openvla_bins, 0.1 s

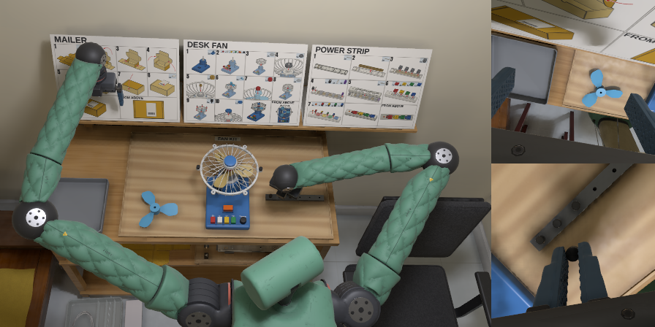R 151 107 1862, 8 28 96, 87 45 -21, 12. L -478 -209 1666, -7 53 85, 100 2 7, 110. Camera 1762, 7 -53 -85

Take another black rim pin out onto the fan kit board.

140 128 142 128 128 128 1 128 128 128 128 128 128 255
